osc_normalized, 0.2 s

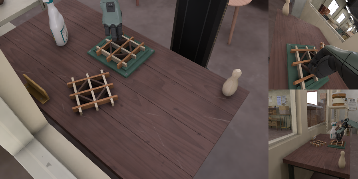R 361 -218 63, 0 -3 -100, 80 60 -2, 0, tips 19 51 147, 32 62 150, 7 63 150, -14 49 72. Base. Camera 1016 297 777, -50 -33 -80, -53 85 -2

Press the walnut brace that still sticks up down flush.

[-0.007, -0.005, -0.032, 0.000, 0.000, 0.000, 1.00, 0.000, 0.000, 0.000, -0.003, -0.006, 0.002, 0.000, 0.000, 0.000, 0.000, 0.000, 0.000, 0.000, 0.000, 0.000]
